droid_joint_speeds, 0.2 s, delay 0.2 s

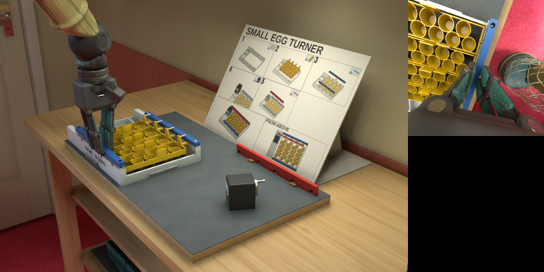R joints 156 14 -8 118 -15 -37 -71, 622 -362 85, 0 0 -100, -95 33 0, 13. Torso joints 569. Camera -108 -1208 573, 73 56 -40, 60 -80 -2

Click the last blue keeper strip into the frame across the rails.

[-0.05, 0.00, 0.00, 0.00, 0.00, 0.05, 0.01, 0.94, 0.000]
